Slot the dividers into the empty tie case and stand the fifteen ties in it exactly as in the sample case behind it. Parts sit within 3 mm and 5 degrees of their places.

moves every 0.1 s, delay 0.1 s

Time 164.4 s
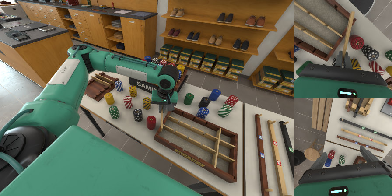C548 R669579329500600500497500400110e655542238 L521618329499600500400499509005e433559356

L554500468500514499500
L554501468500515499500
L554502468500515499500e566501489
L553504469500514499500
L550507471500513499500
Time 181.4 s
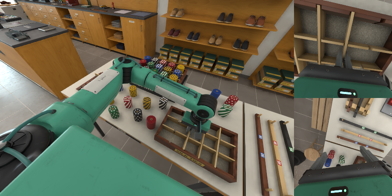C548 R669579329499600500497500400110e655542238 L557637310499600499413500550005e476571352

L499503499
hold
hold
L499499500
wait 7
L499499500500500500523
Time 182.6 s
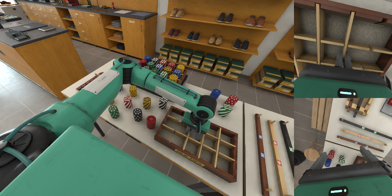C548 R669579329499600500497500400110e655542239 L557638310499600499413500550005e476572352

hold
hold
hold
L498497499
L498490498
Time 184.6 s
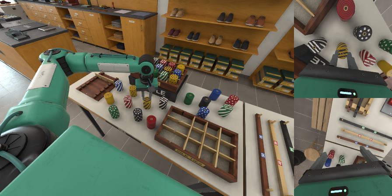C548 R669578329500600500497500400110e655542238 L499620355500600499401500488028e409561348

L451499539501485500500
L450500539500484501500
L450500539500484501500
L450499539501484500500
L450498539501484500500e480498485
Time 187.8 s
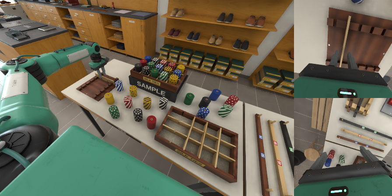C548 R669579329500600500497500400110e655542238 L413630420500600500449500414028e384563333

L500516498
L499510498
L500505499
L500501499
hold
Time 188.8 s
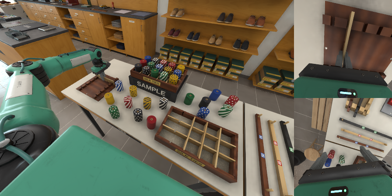C548 R669579329500600500497500400110e655542238 L413639420500600500450500413006e385566333

L501493499
L500484499
L502471497e499490500
L506460492500502500500e496485498
L518458484500506500500
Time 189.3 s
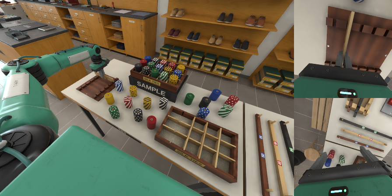C548 R669579329500600500497500400110e655542238 L414631420500600500450500414005e385564332

L533467472500512501500
L544478463500516501500
L548488459499518500500
L549493459499518499500
L549496459499518499500e502498503
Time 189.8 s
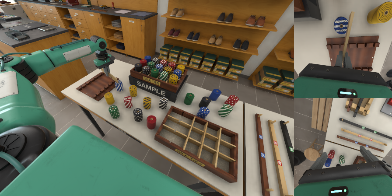C548 R669579329500600500497500400110e655542238 L434618404499600500429500429005e380559329

L549498458499517500500e507497507
L550499458500517500500
L551500458500518500500
L550500459499518500500
L550500458499518499500e520500517
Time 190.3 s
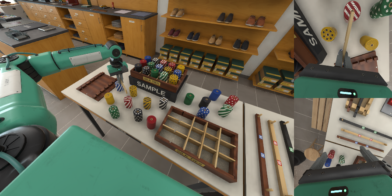C548 R669579329500600500497500400110e655542238 L458617385499600501412499453005e382559331

L549500458499517499500e523499518
L548500459500517500500e528500520
L549500459500517500500e533501522
L549500459499518500500e538501523
L549499459499518500500e542500523
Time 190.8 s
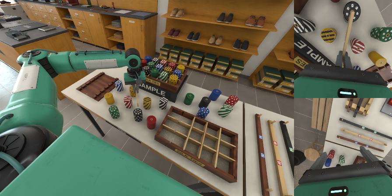C548 R669579329500600500497500400110e655542238 L488618361499600500401499487005e396559341

L548499459500517499500
L548499458500517499500
L548500459500517500500
L548500459500517500500e558499516
L548501459499517500500
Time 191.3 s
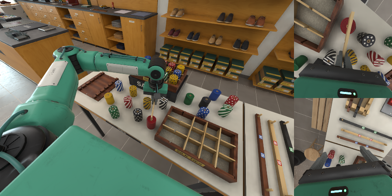C548 R669579329500600500497500400110e655542238 L515618340499600500402499519005e420560353

L548503459499518499500
L545506461500517499500
L541509465500515499500
L532512472500511500500
L519514482500506500500
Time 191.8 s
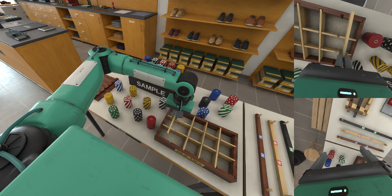C548 R669579329499600500497500400110e655542238 L539621320499600500412499548005e452562357

L508511492
L502505497
hold
hold
hold
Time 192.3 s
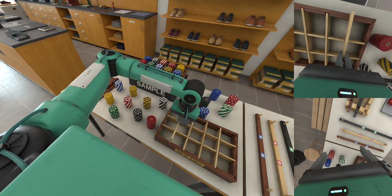C548 R669579329500600500497500400110e655542238 L543625317499600500414499551005e460565356

hold
L498499500
L497499501
L496500501
hold
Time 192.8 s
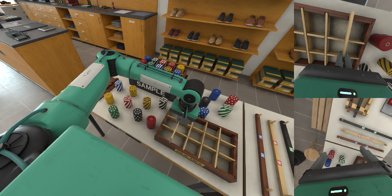C548 R669579329499600500497500400110e655542238 L543625318499600500414499551005e460565356

hold
hold
L499502499497499501500e500500500
L499505498495499501500
L499507499
L499507499499500500500
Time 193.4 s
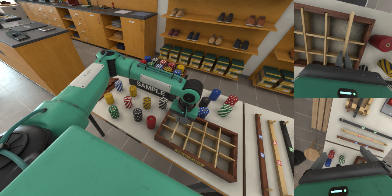C548 R669579329499600500497500400110e655542238 L543627317498600496413500550005e459565356

L500505500
L500504501
L500502501
L500501501
L499502501501500499500
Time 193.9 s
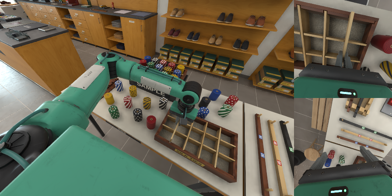C548 R669579329499600500497500400110e655542238 L543630318498600495413501550005e459567356

L499504500502500499500
L499505500503500499500
L499506500
L499509499501500498500
L499512499
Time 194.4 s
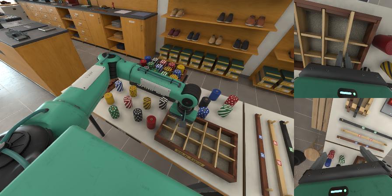C548 R669579329499600500497500400110e655542239 L543632318499600499413500550005e459568356

L499511499
L499510499
L499508499
L499506499
hold
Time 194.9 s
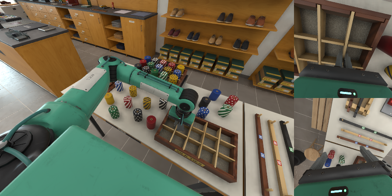C548 R669579329499600500497500400110e655542238 L543638318500600499413501550005e459571356

hold
hold
L499499500
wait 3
L499499499500500500540
L499499499500500500540
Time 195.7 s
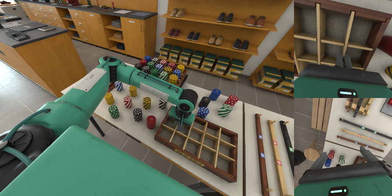C548 R669579329499600500497500400110e655542238 L543638318500600499413501550006e459572356

L499499500500500500540
L499499500500500500533
hold
hold
L499496499
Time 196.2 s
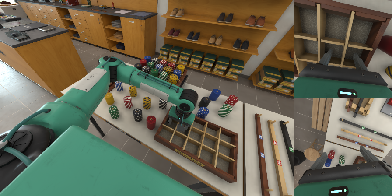C548 R669579329499600500497500400110e655542238 L543638318500600499413501550070e459572355

L499489499
L498478499501500500500
L495466500501499500500
L486460502500498500500
L470460507500496500500
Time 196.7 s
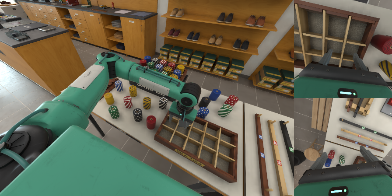C548 R669579329499600500497500400110e655542238 L542627318500600500413500549070e458567356

L455467511500494500500
L444478513500492500500e440486499
L439489513500492501500e434492495
L439496514500493501500e432498489
L439499514500493501500e430501483
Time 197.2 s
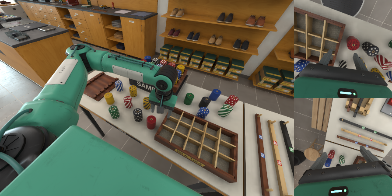C548 R669579329499600500497500400110e655542238 L516615324500600500407500538070e432559355

L438500514500493500500e429501476
L438500514500493500500e430500470
L438500514500493501500
L439500514500493501500
L439501514500493501500
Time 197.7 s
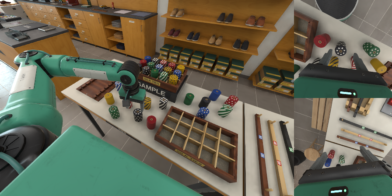C548 R669579329500600500497500400110e655542238 L486615330500600500404500527070e394559340

L441503514500493500500
L446507513500493500500
L456511510500495501500
L472513506500497501500
L487512503
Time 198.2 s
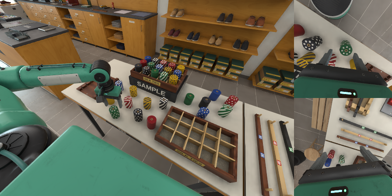C548 R669579329500600500497500400110e656542239 L456619337500600500401500514070e367560314

L495506501
L499501499
hold
hold
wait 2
L501499499
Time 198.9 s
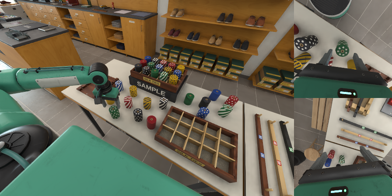C548 R669579329500600500497500400110e655542239 L453621338500600500401500514070e365560311

L502499499
hold
hold
hold
L499507498
L499515498501500500500
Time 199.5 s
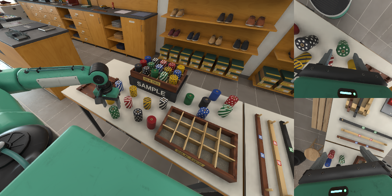C548 R669579329500600500497500400110e655542239 L454621338500600500401500514070e365560311

L499519498
L500519499
L500516499
L500511499
hold
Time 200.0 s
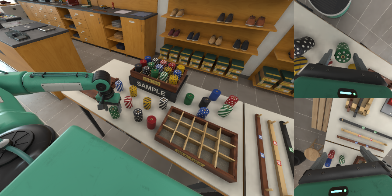C548 R669579329500600500497500400110e655542239 L454631337500600500401500514070e366561312

L500501499
hold
hold
L499499499500500500470
hold
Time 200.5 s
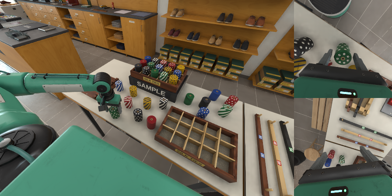C548 R669579329500600500497500400110e655542239 L454632337500600500401500514068e366562312

hold
L500499499
L500497499
L500489499
L501479499500497500500
L503467498500487500500
